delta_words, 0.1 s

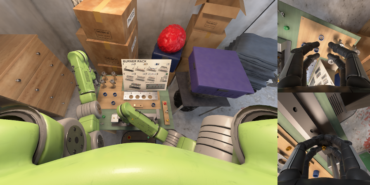R -76 762 156, 1 100 0, -53 0 -85, 0, tips 18 -5 145, 18 8 145, -18 13 145, -18 -12 146. L -341 622 413, 0 100 0, -34 0 94, 22, tips 18 19 146, 18 -19 146, -18 -19 146, -18 19 146. Base. Head 0 62. Camera 811, 0 88 47, 100 0 0

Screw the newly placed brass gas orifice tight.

R left 6 up 1 near 5 cw 25t500502499i500495498m500486494r500514494 L right 0 open 1t500500500i500500500m500500500r500500500 B500500500
